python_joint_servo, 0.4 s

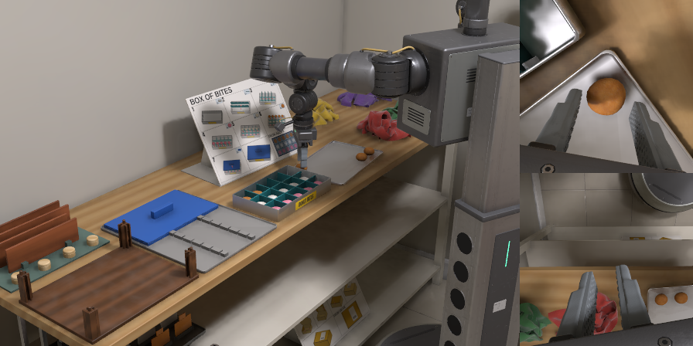R joints 139 42 -122 137 -67 26 142, 381 -279 317, 1 0 -100, -62 78 0, 20. L joints 87 34 -112 97 -67 -5 44, 510 263 40, 0 0 -100, 94 -33 0, 47. Torso joints 763. Camera -1438 1388 991, 82 -41 -41, -45 -89 -1
right.servo_j([2.428, 0.735, -2.129, 2.393, -1.161, 0.453, 2.476])
right.gripper.move(0.020)
left.servo_j([1.521, 0.586, -1.958, 1.696, -1.165, -0.092, 0.766])
left.gripper.move(0.047)
torso.move(0.763)

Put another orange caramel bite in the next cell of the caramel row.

left.servo_j([1.498, 0.581, -1.962, 1.676, -1.147, -0.105, 0.750])
